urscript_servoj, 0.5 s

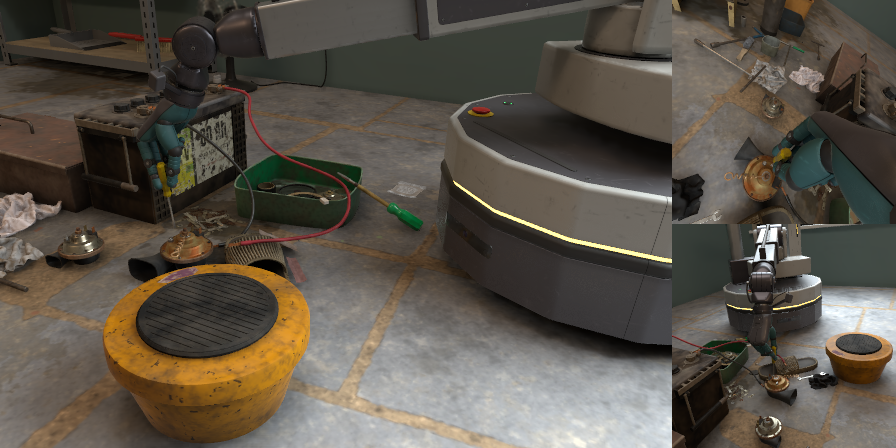R joints 18 79 208 -3 -58 34, 761 -208 166, -9 32 -94, 67 -68 -29, 0, tips 15 42 122, 27 60 122, 5 45 119, -8 29 64, -17 31 56. Torso joints 16. Camera 793 685 517, -31 -84 -45, -94 34 3
servoj([0.3088, 1.3797, 0.208, -0.0594, -1.0103, 0.5856])
rq_move(255)
set_thumb([0.015, 0.042, 0.122])
set_index([0.027, 0.060, 0.122])
set_middle([0.005, 0.045, 0.119])
set_ring([-0.008, 0.029, 0.064])
set_little([-0.017, 0.031, 0.056])
set_torso([0.016])

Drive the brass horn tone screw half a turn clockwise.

servoj([0.3167, 1.3760, 0.208, -0.0281, -0.9962, 0.5430])
set_thumb([0.016, 0.058, 0.115])
set_index([0.023, 0.049, 0.119])
set_middle([0.005, 0.045, 0.120])
set_ring([-0.008, 0.029, 0.063])
set_little([-0.016, 0.031, 0.057])
